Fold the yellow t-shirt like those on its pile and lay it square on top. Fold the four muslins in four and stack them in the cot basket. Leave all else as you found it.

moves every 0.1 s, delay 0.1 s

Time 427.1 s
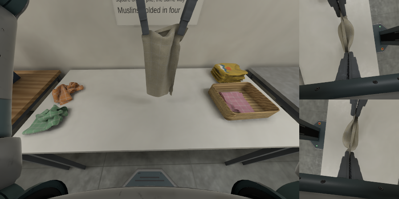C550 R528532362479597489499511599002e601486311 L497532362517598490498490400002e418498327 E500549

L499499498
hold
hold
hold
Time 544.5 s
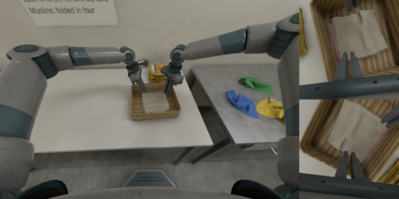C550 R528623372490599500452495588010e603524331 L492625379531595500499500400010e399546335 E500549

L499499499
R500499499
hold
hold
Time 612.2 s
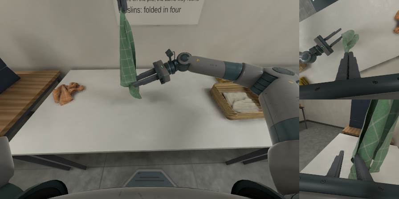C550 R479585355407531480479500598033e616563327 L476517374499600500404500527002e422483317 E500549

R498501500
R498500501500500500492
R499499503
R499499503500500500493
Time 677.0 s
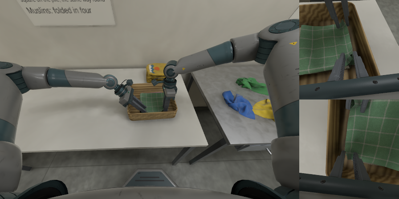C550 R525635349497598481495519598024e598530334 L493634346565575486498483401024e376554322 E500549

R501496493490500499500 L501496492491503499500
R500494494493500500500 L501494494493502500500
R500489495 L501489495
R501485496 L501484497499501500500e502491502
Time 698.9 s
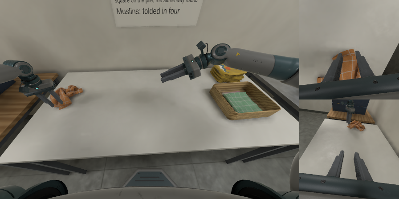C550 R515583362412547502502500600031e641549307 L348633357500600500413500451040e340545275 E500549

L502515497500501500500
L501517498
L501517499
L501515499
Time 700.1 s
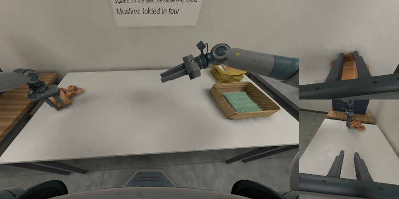C550 R515583362412547502502500600031e641549307 L349644358500600500412500452031e341548277 E500549

L503501500500500500495
hold
L503501500500500500495
hold
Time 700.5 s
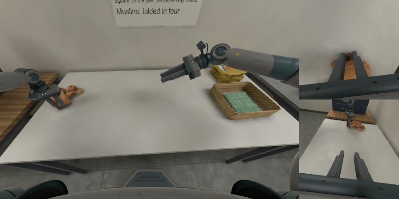C550 R515583362412547502502500600031e641549307 L349644358500600500412500452022e341548278 E500549

L503501500500500500496
hold
L503501500500500500495
hold
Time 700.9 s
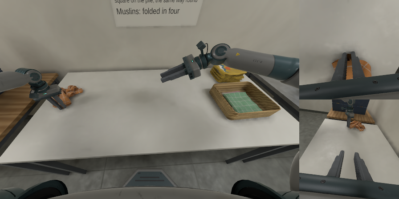C550 R515583362412547502502500600031e641549307 L350644358500600500412500452014e341548278 E500549

L503502500500500500497
hold
L502503500
hold
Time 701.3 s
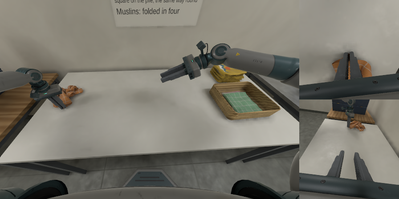C550 R515583362412547502502500600031e641549307 L351644359500600500412500452006e341548278 E500549

hold
L501502499500500500490
hold
hold
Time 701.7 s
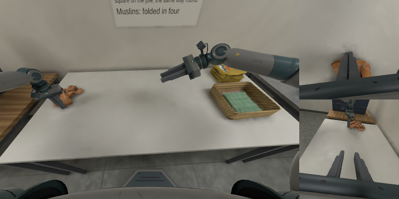C550 R515583362412547502502500600031e641549307 L351644359500600500412500452001e341548279 E500549

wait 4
L502497496
L504492493e499496497
L505484489e497493492
L504477487
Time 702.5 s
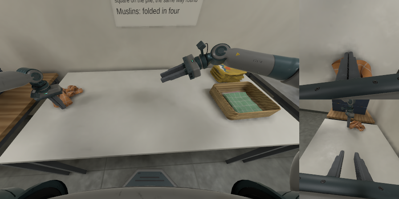C550 R515583362412547502502500600031e641549307 L352643358500600500412500452001e341548278 E500549

L503473486
L502473487
L502477490
L501481492
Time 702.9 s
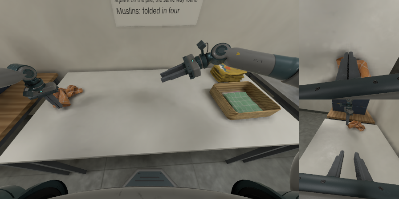C550 R515582362412547502502500600031e641549307 L353635354500600501412500452001e339545272 E500549

L501488495
hold
hold
hold
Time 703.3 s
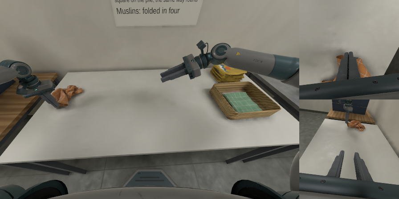C550 R515582362412547502502500600031e641549307 L353630352500600500412500452001e338545269 E500549

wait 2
L501497499
L501495499500499499500
L502491499
L502488499500498500500
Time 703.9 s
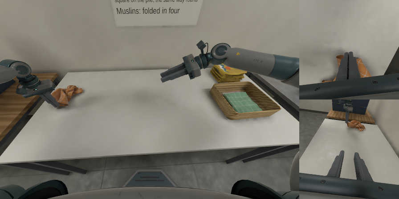C550 R515583362412547502502500600031e641549307 L353630352500600500412500452001e338545269 E500549

L502483499
L503478499500498500500
L504473499500498500500
L505469498500497500500
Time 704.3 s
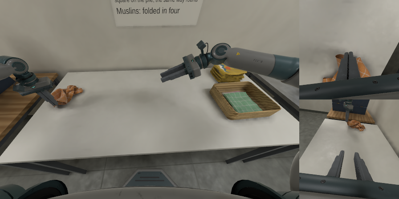C550 R515583362412547502502500600031e641549307 L353625352500600500413500450001e338544269 E500549

L506464499500496500500e502488503
L508460499500496500500
L510456499500495500500
L512453499499495500500
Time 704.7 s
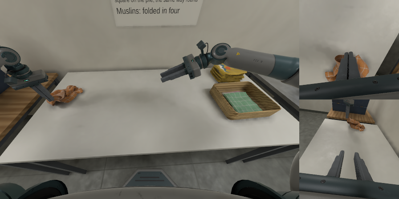C550 R515582362412547502502500600031e641549307 L355614352500600500415500447001e338541268 E500549

L513449499499494500500
L515446499499493500500
L517444499500491500500e506479508
L520443499500490500500
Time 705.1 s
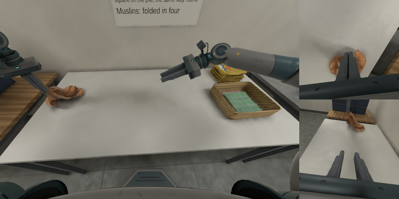C550 R515582362412547502502500600031e641549307 L359597352500600500419500441001e339536269 E500549

L524443499500489500500
L526443500500489500500
L529444501500488500500
L531445501499488500500e516469519
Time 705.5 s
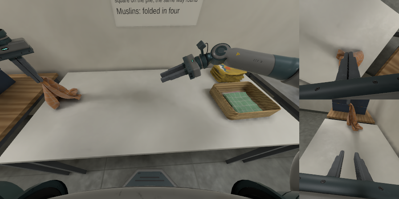C550 R515583362412547502502500600031e641549307 L366578352500600501427501431001e342529272 E500549

L534446501499489500500e518467519
L536447501499489500500e519466518
L537450501500489500500e520468518
L538453501500489500500e522467517
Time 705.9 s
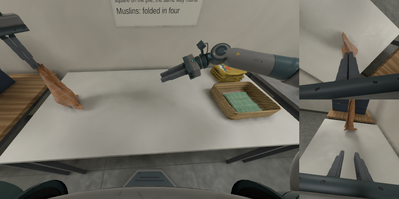C550 R515583362412547502502500600031e641549307 L377559353500600500437500422001e347518278 E500549

L538457501500489500500e524463514
L537461501500489500500e525463512
L526472501500492500500
L514485499
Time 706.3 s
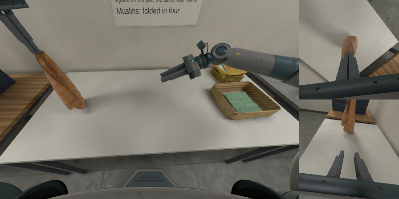C550 R515583362412547502502500600031e641549307 L390544354500600500448500414001e354506282 E500549

L504495499
hold
hold
hold
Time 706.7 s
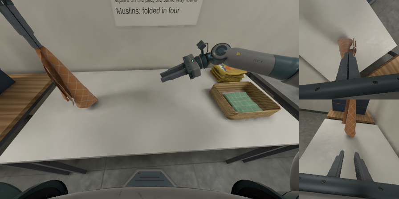C550 R515582362412547502502500600031e641549307 L393541354500600500451500413001e357503283 E500549

L501499499500499500500
hold
hold
hold
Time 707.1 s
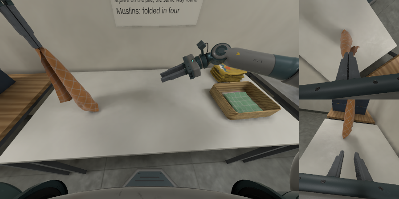C550 R515582362412547502502500600031e641549307 L393541354500600500452500412001e357503283 E500549

L515487500500496500500
L531474502500491500500
L546464504500488500500
L552463505500487501500e536467519
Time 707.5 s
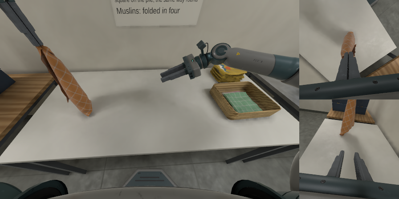C550 R515582362412547502502500600031e641549307 L397537355501600500456500410001e360500285 E500549

L554465506500487500500e539467518
L555468506501486500500e541468518
L554474506501487500500e540473518
L552479506500487500500e539477518
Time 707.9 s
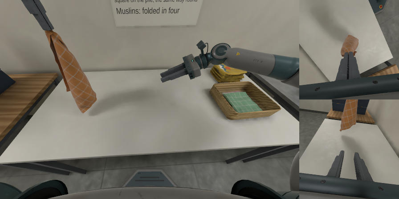C550 R515583362412547502502500600031e641549307 L415525357500600500470500405001e371489290 E500549

L549485506500489500500e537481517
L547489506500490499500e535484516
L544493506501492499500
L542494506500493499500
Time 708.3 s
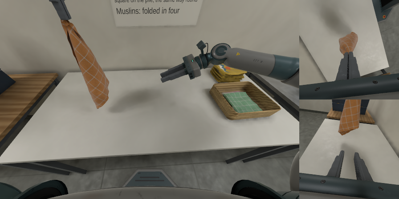C550 R515583362412547502502500600031e641549307 L432520360500600500484500401001e384482296 E500549

L539495506500494500500
L537496506500494500500e531492514
L535497505501495500500e529493511
L532497505501495500500e527494510
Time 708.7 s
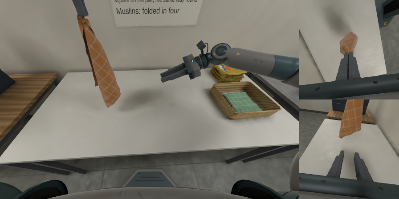C550 R515583362412547502502500600031e641549307 L447518362500600499492499400001e395478300 E500549

L529497504500496499500e526496510
L527498504500496499500
L524499504500497499500
L521499503501497500500
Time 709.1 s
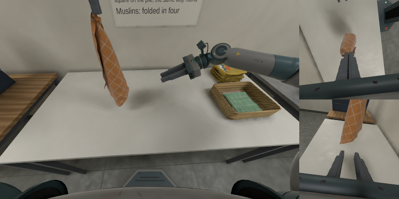C550 R515583362412547502502500600031e640549307 L457517364500600500497500400001e403476303 E500549

L518499502501497500500
L515499502
L512499501500498500500
L509499501
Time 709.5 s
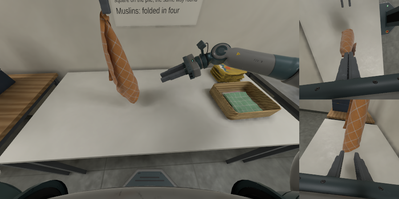C550 R515583362412547502502500600031e640549307 L464517365500600500500500400001e409475305 E500549

L506499500
L504499500
hold
hold
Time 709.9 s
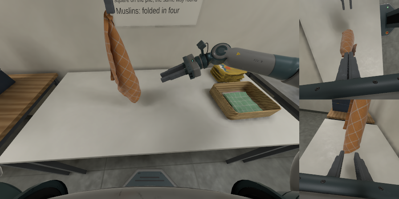C550 R515583362412547502502500600031e640549307 L467517366500600500501500400001e412475306 E500549

hold
hold
hold
L498500498
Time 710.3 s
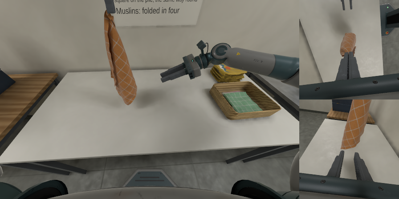C550 R515583362412547502502500600031e640549307 L467517366500600500501500400001e412475306 E500549

L497500498500499500500
L497500498
hold
hold
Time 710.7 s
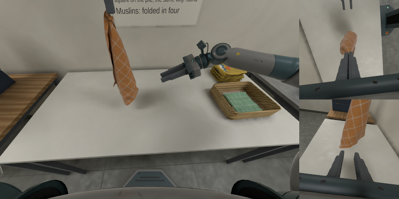C550 R515583362412547502502500600031e640549307 L467517366500600500502500400001e411475306 E500549

hold
hold
hold
hold
